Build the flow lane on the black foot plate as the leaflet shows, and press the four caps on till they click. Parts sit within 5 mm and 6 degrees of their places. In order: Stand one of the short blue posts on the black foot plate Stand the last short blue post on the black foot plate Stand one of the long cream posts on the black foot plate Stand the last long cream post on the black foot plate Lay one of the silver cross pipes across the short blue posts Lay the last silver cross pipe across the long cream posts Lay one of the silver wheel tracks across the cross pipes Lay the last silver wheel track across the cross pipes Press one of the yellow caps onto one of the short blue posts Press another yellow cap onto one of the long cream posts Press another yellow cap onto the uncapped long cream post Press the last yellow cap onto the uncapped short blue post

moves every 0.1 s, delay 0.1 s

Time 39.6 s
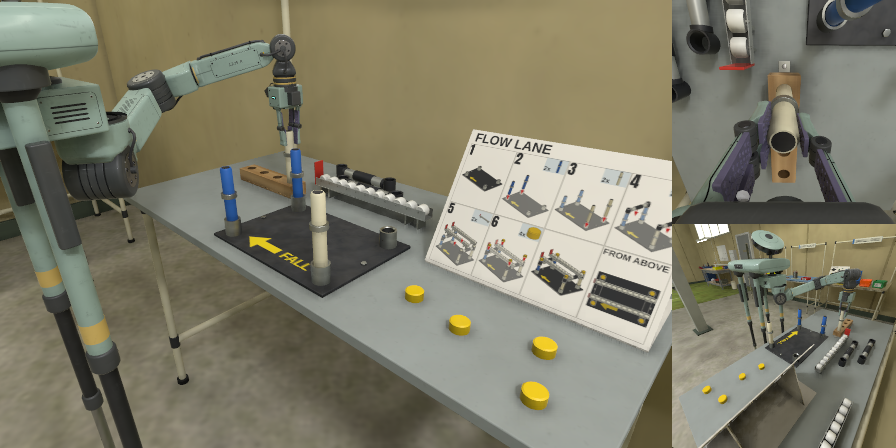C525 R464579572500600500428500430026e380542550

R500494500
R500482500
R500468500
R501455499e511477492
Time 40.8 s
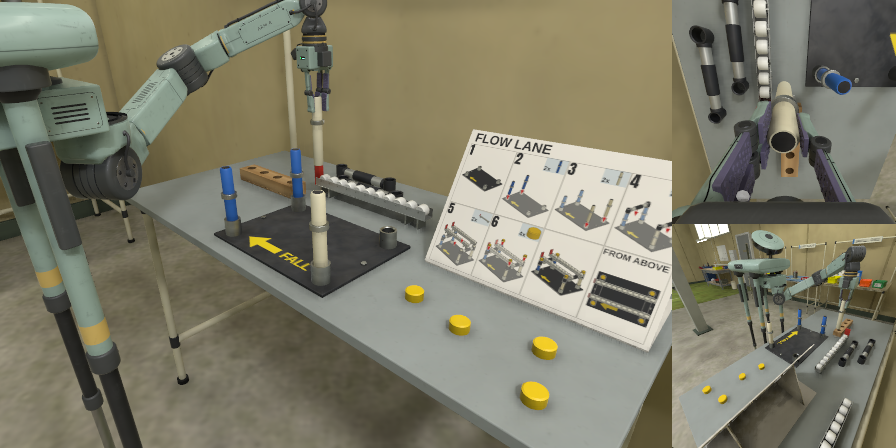C525 R488553555500600500428500430026e405528542

R532505455e526499489
R529505454e525499488
R526505453e524499488
R525505451e524499487
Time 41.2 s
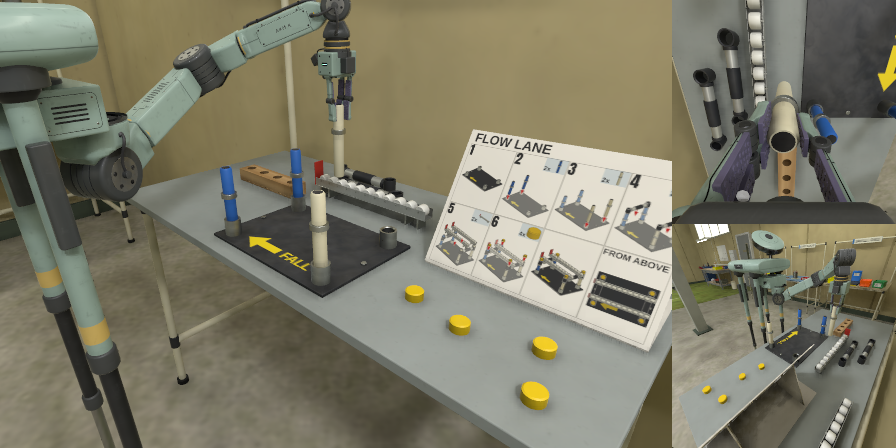C525 R504556533500600500428500430026e419527536

R523505450e524499486
R522505449e525500484
R521504451e525500482
R521504450e526500480
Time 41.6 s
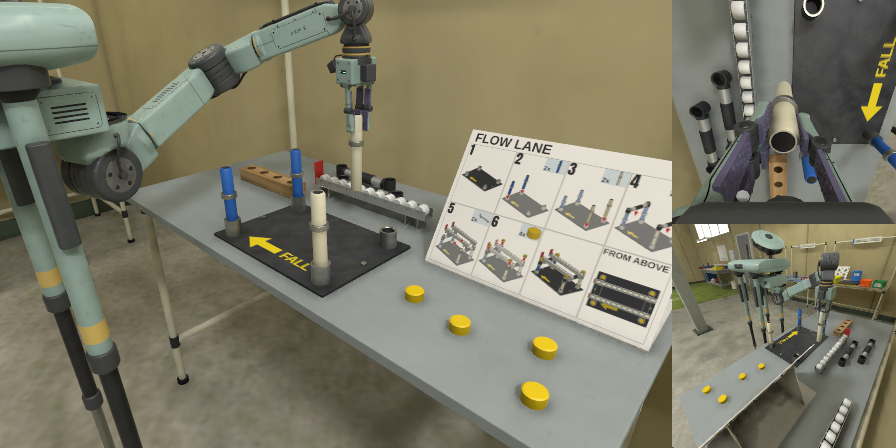C525 R513558515500600501428500430026e428527531

R521504449e526500478
R521505449e527500475
R520505452e525501475
R517505458e522502477
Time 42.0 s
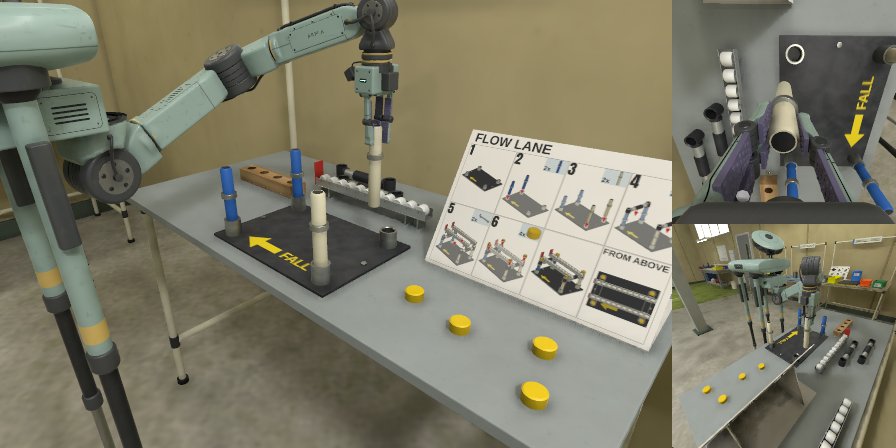C525 R523561491500600500428500430026e442527519

R514506466e518503481
R509507478e511503488
R505506489e505502495
hold
